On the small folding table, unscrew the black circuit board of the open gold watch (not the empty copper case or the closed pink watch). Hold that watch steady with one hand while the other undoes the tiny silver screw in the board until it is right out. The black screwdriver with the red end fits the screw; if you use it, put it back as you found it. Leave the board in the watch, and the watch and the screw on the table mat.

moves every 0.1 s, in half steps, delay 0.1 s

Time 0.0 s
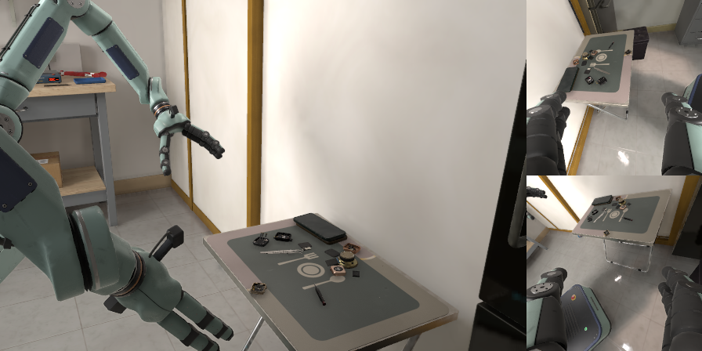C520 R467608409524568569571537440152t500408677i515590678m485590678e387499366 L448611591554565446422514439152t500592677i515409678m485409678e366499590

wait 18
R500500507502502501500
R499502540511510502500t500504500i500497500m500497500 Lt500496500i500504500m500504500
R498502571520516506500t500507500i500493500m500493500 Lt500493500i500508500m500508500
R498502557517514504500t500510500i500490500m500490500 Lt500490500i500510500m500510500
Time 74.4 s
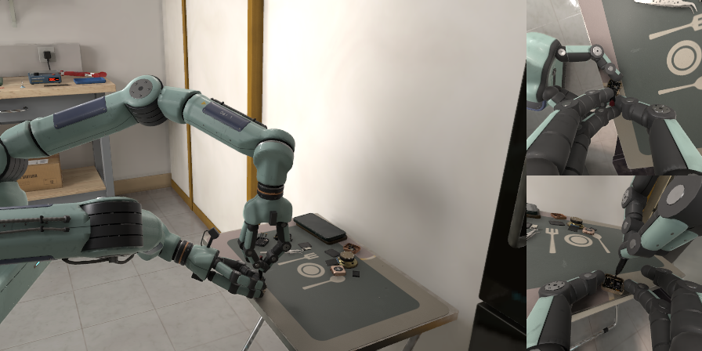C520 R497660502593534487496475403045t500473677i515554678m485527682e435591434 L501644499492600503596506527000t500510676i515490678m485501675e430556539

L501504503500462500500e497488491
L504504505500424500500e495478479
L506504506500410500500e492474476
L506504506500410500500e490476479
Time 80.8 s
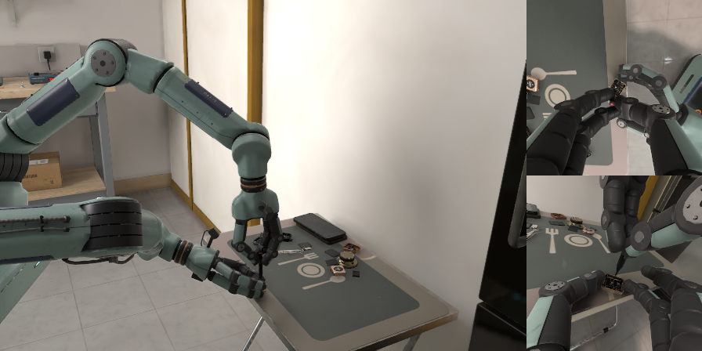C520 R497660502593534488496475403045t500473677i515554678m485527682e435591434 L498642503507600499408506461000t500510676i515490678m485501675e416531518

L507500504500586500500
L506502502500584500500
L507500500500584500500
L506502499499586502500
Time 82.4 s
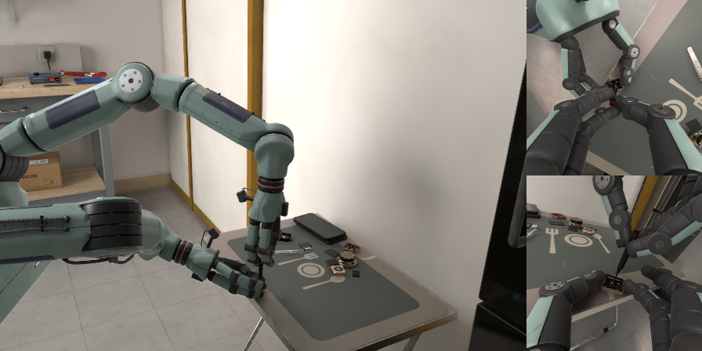C520 R497660502593534488496475403045t500473677i515554678m485527682e435591434 L501643501493600497550506586000t500510676i515490678m485501674e426547533

L498500496500592500500e513534531
L494500494500596500500e512534532
L495502497500576500500e509528526
L498502499500538500500
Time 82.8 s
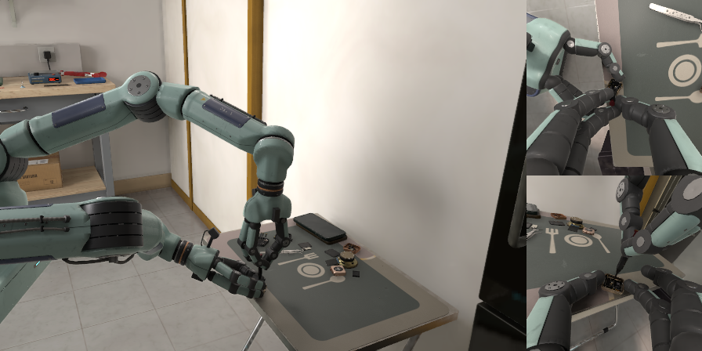C520 R497660502593534488496475403045t500473677i515554678m485527682e435591434 L501643500493600502593506536000t500510676i515490678m485501674e429554538

L499504497
hold
L500500500500500500500
hold
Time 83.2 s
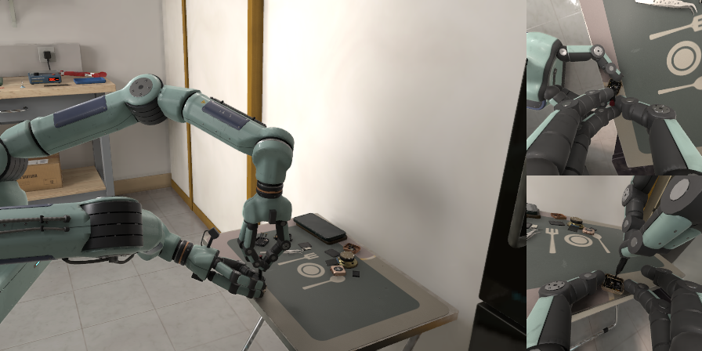C520 R497660502593534487496475403045t500473677i515554678m485527682e435591435 L501644499493600503596506527000t500510676i515490678m485501674e429556540

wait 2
L502500501
hold
L500502500
L500502500
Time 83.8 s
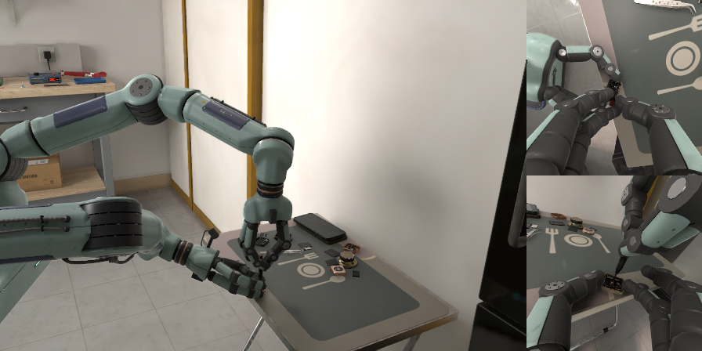C520 R497660502593534487496475403045t500473677i515554678m485527682e435591435 L501644500493600503596506527000t500510676i515490678m485501674e429556540

L500504500
hold
L499504502
hold
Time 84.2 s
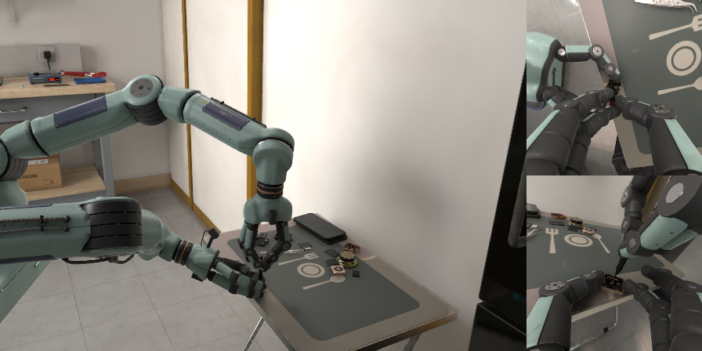C520 R497660502593534487496475403045t500473677i515554678m485527682e435591435 L501644500493600503596506527000t500510676i515490678m485501674e430556540

L500504500
hold
hold
hold
hold
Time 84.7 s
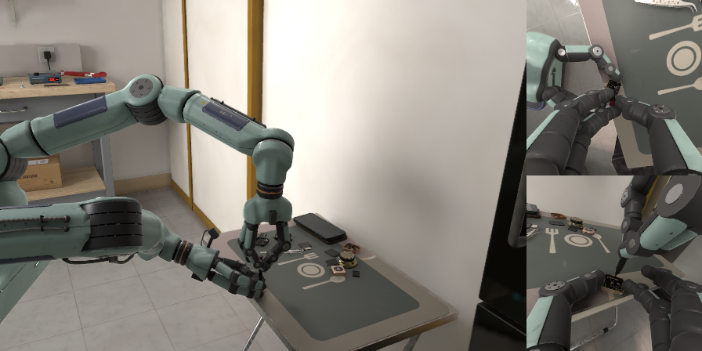C520 R497660502593534487496475403045t500473677i515554678m485527682e435591435 L501644500493600503596506527000t500510676i515490678m485501674e430556540

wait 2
L501504503500460500500e497488491
L504504505500420500500e492474476
L506504506500402500500e489466466
L504504505500400500500e487464462
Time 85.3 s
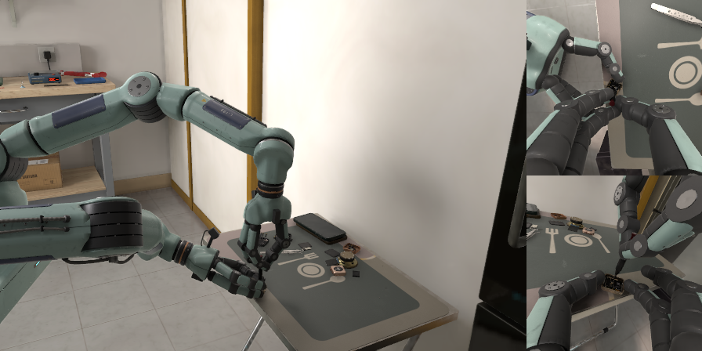C520 R497660502593534487496475403045t500473677i515554678m485527682e435591435 L501644500493600501585506552000t500510676i515490678m485501674e429553537

L503504507500400500500e485464461
L501504506500404500500e485464458
L500504507500408500500e485468461
L500504507500412500500
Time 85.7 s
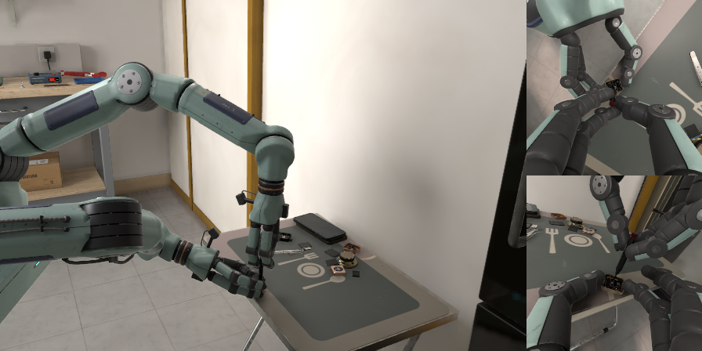C520 R497660502593534487496475403045t500473677i515554678m485527682e435591435 L502644501494600496530506595000t500510676i515490678m485501674e426546529

L497504508500412500500
L497504508500410500500
L495504504500410500500
L495504504500410500500
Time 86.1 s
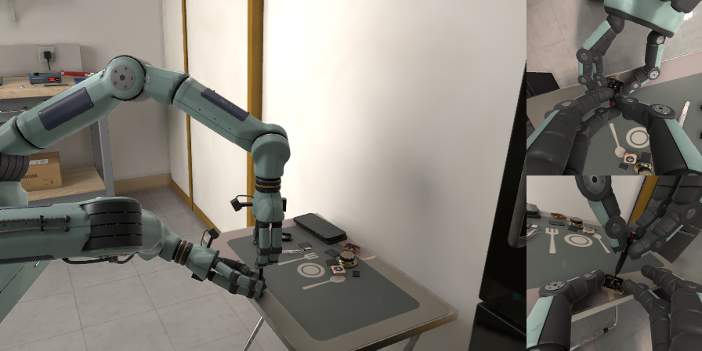C520 R497660502593534487496475403045t500473677i515554678m485527682e435591435 L502644503498600493467506594000t500510676i515490678m485501674e423541526

L493504503500412500500e483476474
L493504503500412500500
L493502500501410498500
L492502502501410498500
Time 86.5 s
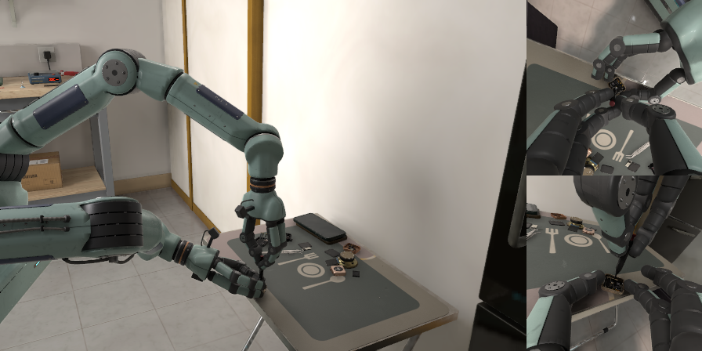C520 R497660502593534487496475403045t500473677i515554678m485527682e435591435 L501644503502600493417506555000t500510676i515490678m485501674e420536521

L493502500500410500500
L494502498500408500500
L492502497502406501500
L493502496502404501500
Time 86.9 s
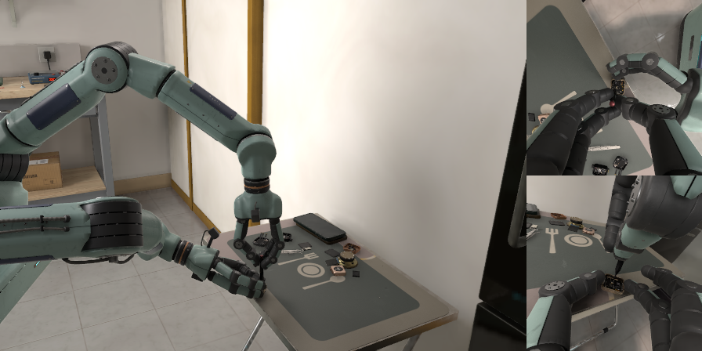C520 R497660502593534487496475403045t500473677i515554678m485527682e435591435 L499644504506600496401506492000t500510676i515490678m485501674e417533514

L494502494500402500500
L494502494500402500500
L497502493502402501500
L498502492502400501500e493524435
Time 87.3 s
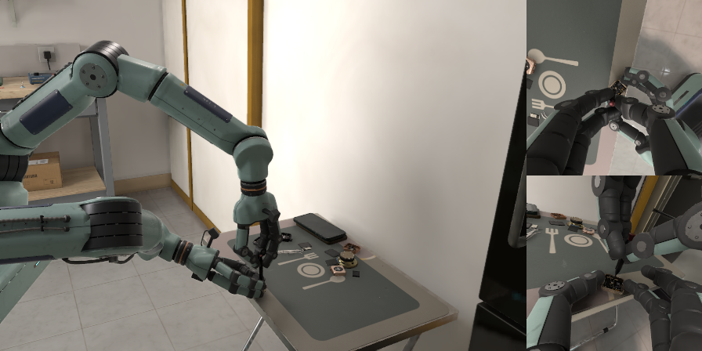C520 R497660502593534487496475403045t500473677i515554678m485527682e435591435 L498644503507600501430506429000t500510676i515490678m485501674e415533503

L498502492500400500500
L500502493501398498500
L503502492502396501500
L504502491502396501500
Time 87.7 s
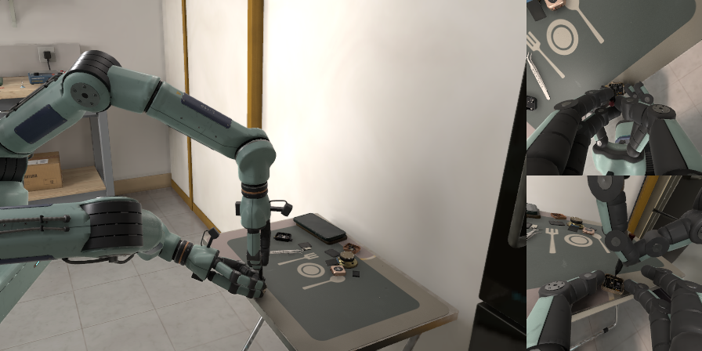C520 R497660502593534487496475403045t500473677i515554678m485527682e435591435 L498644502505600505487506401000t500510676i515490678m485501674e414538491

L504502493500396500500
L504502493500396500500
L506502494500396500500
L508502496500396500500
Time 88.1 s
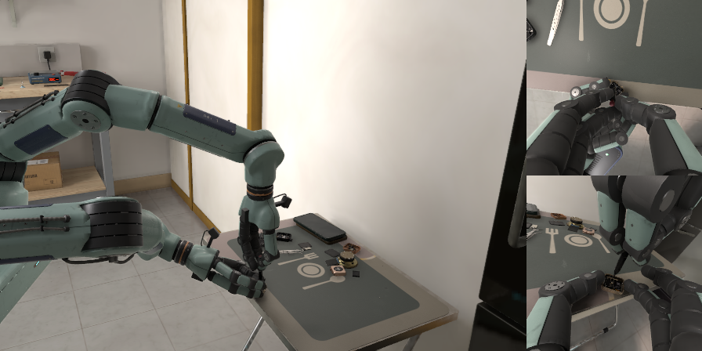C520 R497660502593534488496475403045t500473677i515554678m485527682e435591435 L499644500499600507566506425000t500510676i515490678m485501674e416547483

L508502498500396500500e514548486
L508502503500396500500
L506502502500396500500
L506502502500420500500
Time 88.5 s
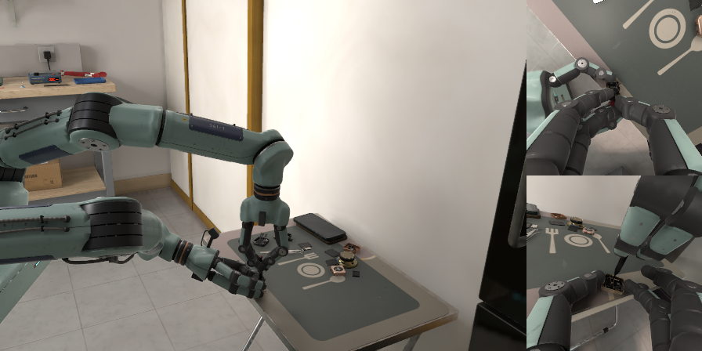C520 R497660502593534488496475403045t500473677i515554678m485527682e435591435 L500644499495600505600506492000t500510676i515490678m485501674e418557480

L503502499500460500500
L500500500
L499496502e502506497
L502490501e501504498
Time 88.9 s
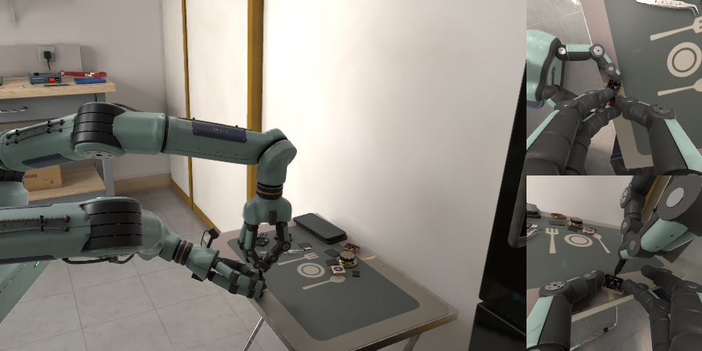C520 R497660502593534488496475403045t500473677i515554678m485527682e435591435 L501644499493600503596506529000t500510676i515490678m485501674e420560480

L500484500
L500486500
hold
hold
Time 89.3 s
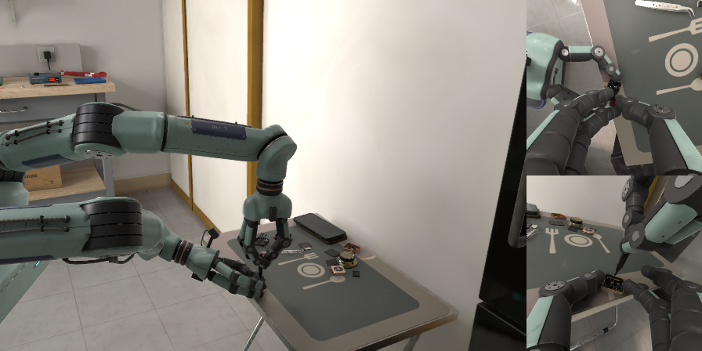C520 R497660502593534487496475403045t500473677i515554678m485527682e435591434 L501642500493600503596506529000t500510676i515490678m485501674e419560479

hold
L496498502494538501500
L495498504493578500500
L495500504493598500500
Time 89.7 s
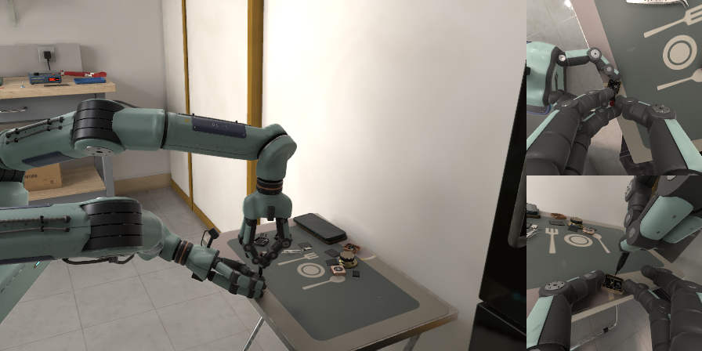C520 R497660502593534488496475403045t500473677i515554678m485527682e435591435 L500642500493600501599506510000t500510676i515490678m485501674e419559480

L494502501497602501500
L494500501500604500500e492472509
L494498501500604500500
L494500501500604500500
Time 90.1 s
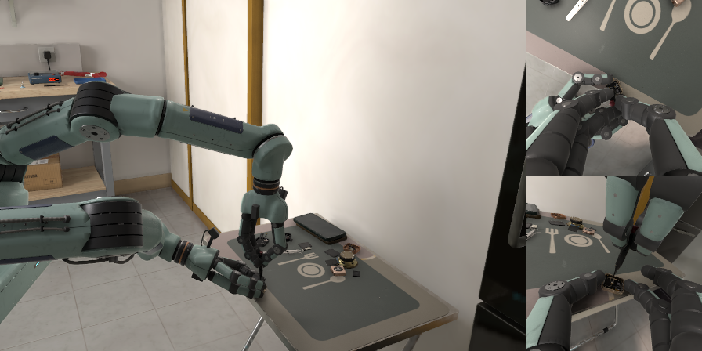C520 R497660502593534487496475403045t500473677i515554678m485527682e435591435 L499642500495600504580506440000t500510676i515490678m485501674e418551484

L496500502500604500500
L496500502500604500500
L498500503500606500500
L498500506500606500500
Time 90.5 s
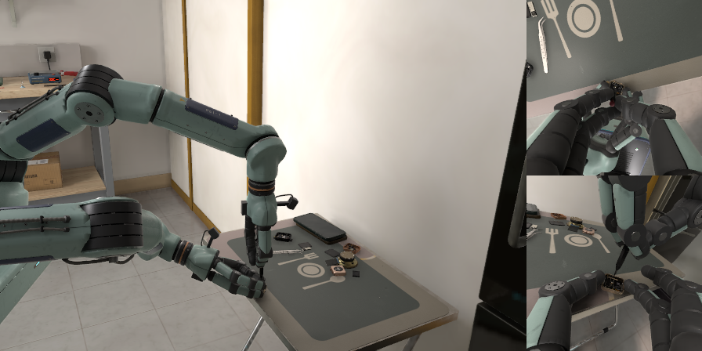C520 R497660502593534488496475403045t500473677i515554678m485527682e435591434 L499642501499600506515506401000t500510676i515490678m485502674e416544488

L498500506500604500500
L499498504500604500500e497472537
L499500504500602500500
L502500504500600500500
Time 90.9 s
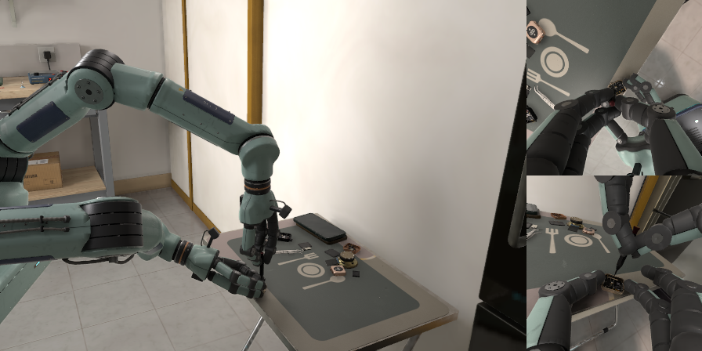C520 R497660502593534488496475403045t500473677i515554678m485527682e435591434 L499642502504600505442506419000t500510676i515490678m485502674e415537495

L504500505499600502500
L502500504499598502500
L502500504500596500500
L503500502500596500500
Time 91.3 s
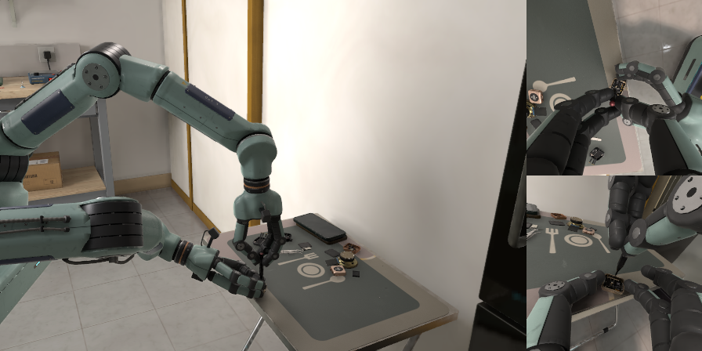C520 R497660502593534488496475403045t500473677i515554678m485527682e435591434 L499642503505600501403506477000t500510676i515490678m485502674e416534506

L504500501500596500500
L504500501499594502500
L504500501499592502500t500479490i500526486m500511494
L504500501498592499500e511508534
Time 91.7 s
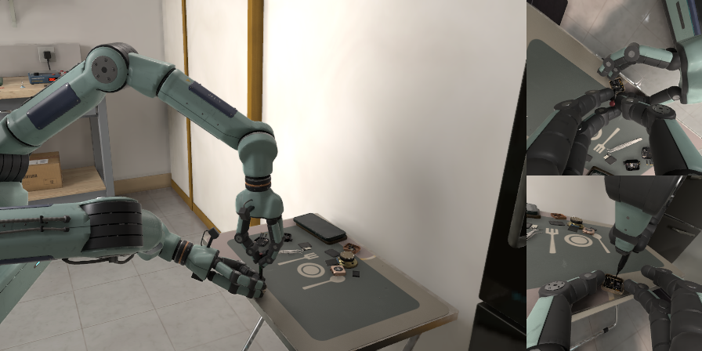C520 R497660502593534488496475403045t500473677i515554678m485527682e435591434 L500642503505600498411505545000t500510676i515490678m485502674e418533516

L506500499498590499500
L504500498500590500500
L504502498500588500500
L502500497500588500500
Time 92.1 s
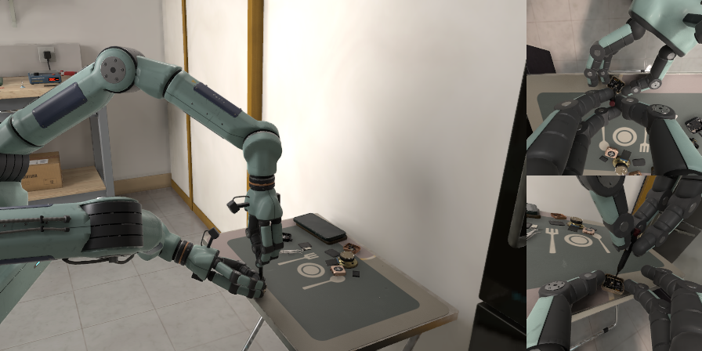C520 R497660502593534488496475403045t500473677i515554678m485527682e435591434 L501642502502600495458506591000t500510676i515490678m485502674e420536522

L502500497500588500500
L502500497500588500500
L501500496500590500500
L499502494500590500500
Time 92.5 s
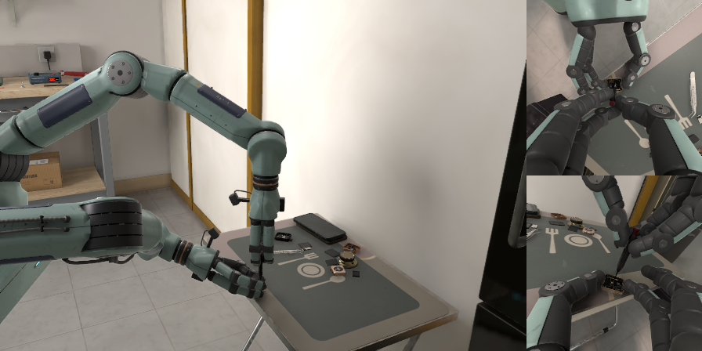C520 R497660502593534488496475403045t500473677i515554678m485527682e435591434 L501642502499600494521506598000t500510676i515490678m485502674e422539527

L499502494500588500500
L499500497500588500500
L498500496500588500500
L498500496499588502500
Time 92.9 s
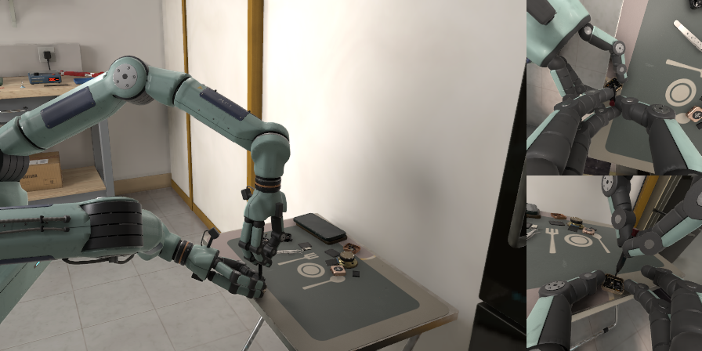C520 R497660502593534488496475403045t500473677i515554678m485527682e435591434 L501642501496600496576506565000t500510676i515490678m485502674e424543529

L498500496500582500500
L498502499500552500500
L498502499500520500500
L500504500
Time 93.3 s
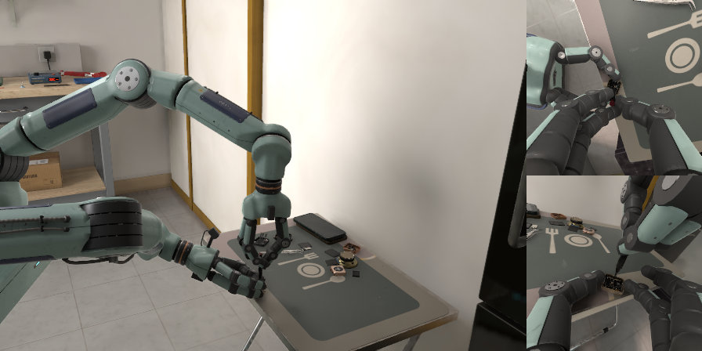C520 R497660502593534488496475403045t500473677i515554678m485527682e435591434 L500643500494600499597506523000t500510676i515490678m485502674e425545530

hold
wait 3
L500500500
L500502500
hold
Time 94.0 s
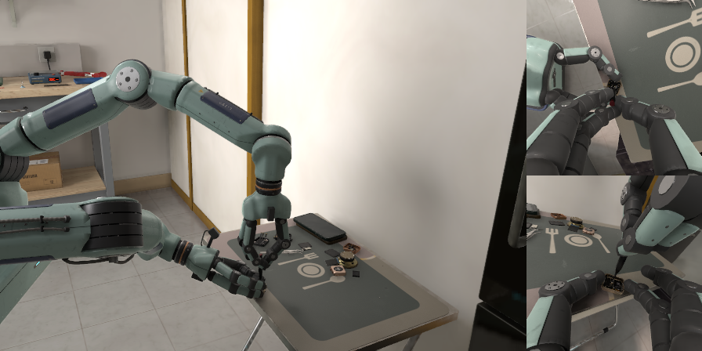C520 R497660502593534487496475403045t500473677i515554678m485527682e435591434 L501643500494600499597506522000t500510676i515490678m485502674e426545530

L500504500
hold
L500504500
hold
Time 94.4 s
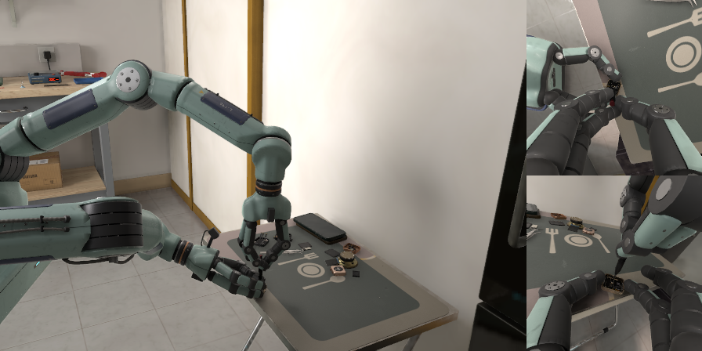C520 R497660502593534487496475403045t500473677i515554678m485527682e435591434 L501644500494600499597506522000t500510676i515490678m485502674e426546530

L500504500
hold
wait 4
L499504502500466500500
L501504503500428500500
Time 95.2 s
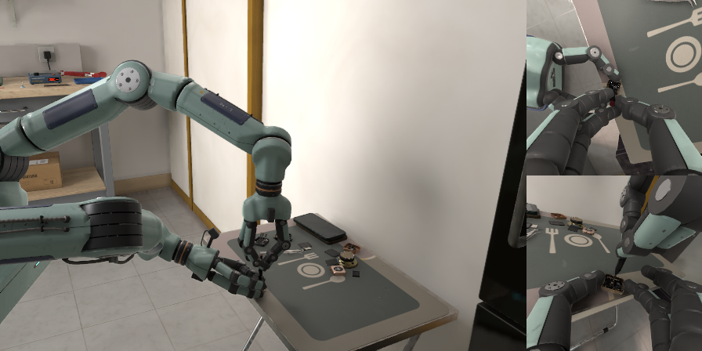C520 R497660502593534487496475403045t500473677i515554678m485527682e435591435 L501644500494600499597506522000t500510676i515490678m485502674e426546530

L502502504500412500500
L502504504500410500500
L501504503500410500500
L501502503500410500500e492484487
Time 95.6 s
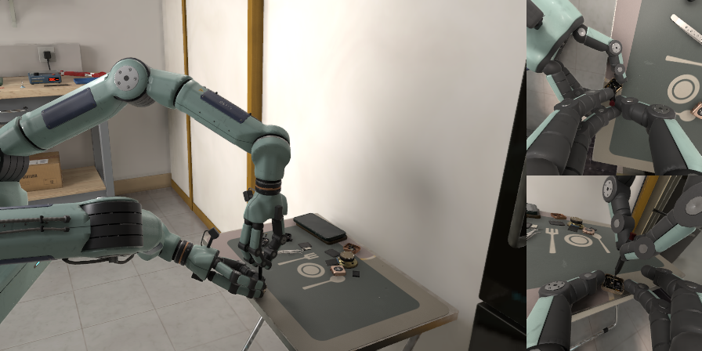C520 R497660502593534487496475403045t500473677i515554678m485527682e435591435 L501644501495600496575506565000t500510676i515490678m485502674e425544529

L499504504500410500500
L498504503500410500500
L498504503500410500500
L498504503500410500500
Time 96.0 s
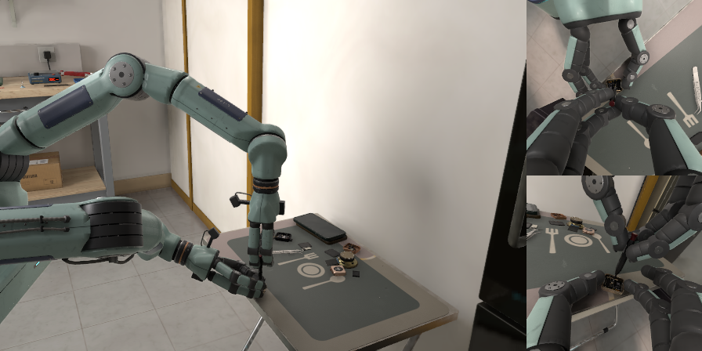C520 R497660502593534487496475403045t500473677i515554678m485527682e435591435 L501644502499600495520506598000t500510676i515490678m485502674e423540527

L498504503500410500500
L496504502500412500500
L496504502500410500500
L494500501500408500500e488484461
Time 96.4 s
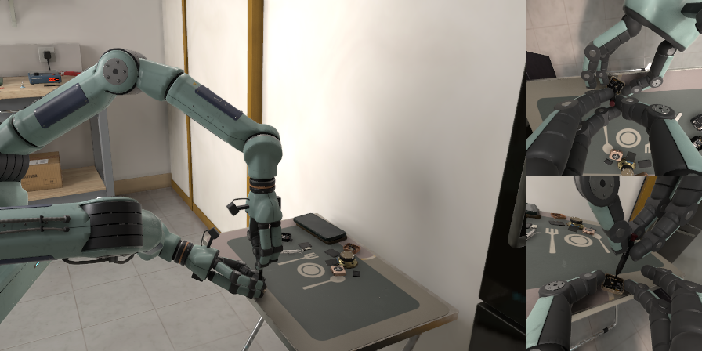C520 R497660502593534487496475403045t500473677i515554678m485527682e435591435 L501644502503600495450506586000t500510676i515490678m485502674e421537523

L496502499500408500500
L496502499501408498500
L496502499500408500500
L496502499500406500500
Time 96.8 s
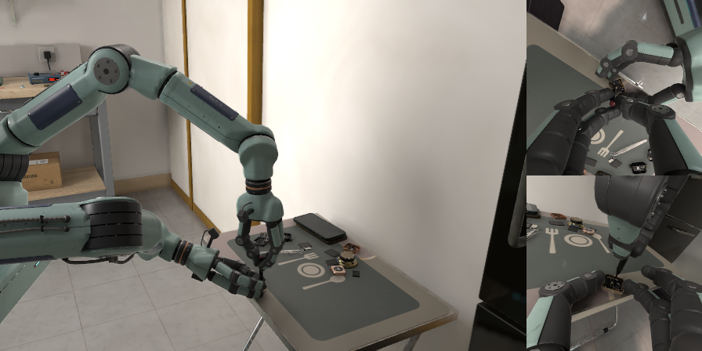C520 R497660502593534487496475403045t500473677i515554678m485527682e435591435 L500644503506600498407506536000t500510676i515490678m485502674e418534515

L497502498502404501500
L497502498502404501500
L498502496500402500500
L495502497500400500500
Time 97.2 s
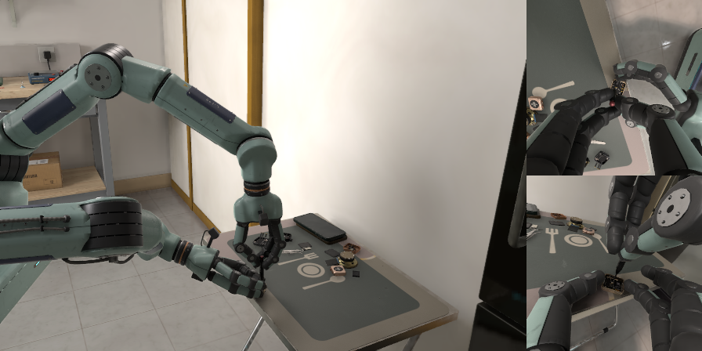C520 R497660502593534487496475403045t500473677i515554678m485527682e435591435 L499644503505600501403506476000t500510676i515490678m485502674e417534506

L496502495502398501500
L499502494502396501500
L502502494501394498500e500532447
L501502496500394500500
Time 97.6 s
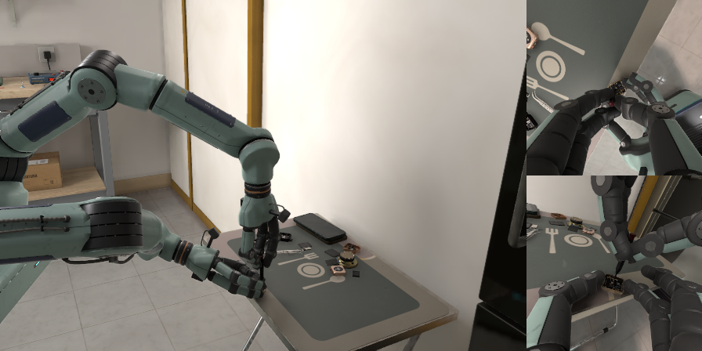C520 R497660502593534487496475403045t500473677i515554678m485527682e435591435 L499644502502600505453506412000t500510676i515490678m485502674e416538496

L502502494500394500500
L502502497502394501500
L502502497502394501500
L504502498500394500500
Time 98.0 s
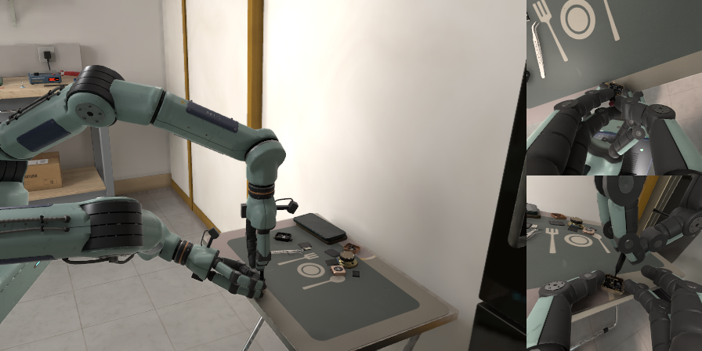C520 R497660502593534488496475403045t500473677i515554678m485527682e435591435 L499644501498600506528506404000t500510676i515490678m485502674e417545487

L503502499500396500500
L504502498500396500500
L506502499500394500500
L504502501500394500500e509538482
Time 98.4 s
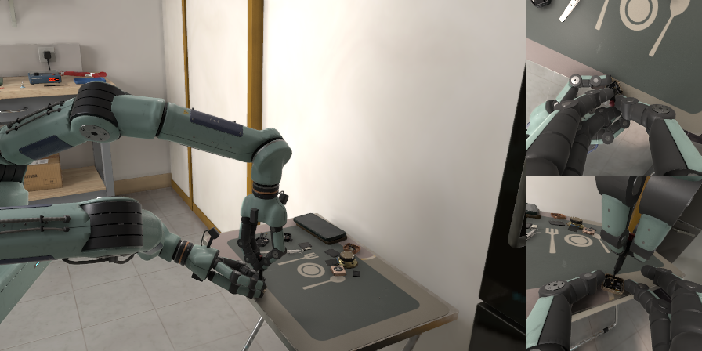C520 R497660502593534488496475403045t500473677i515554678m485527682e435591435 L499644500495600503582506443000t500510676i515490678m485502674e418552483

L503502502500422500500
L502502501500464500500
L500500500
L500496500
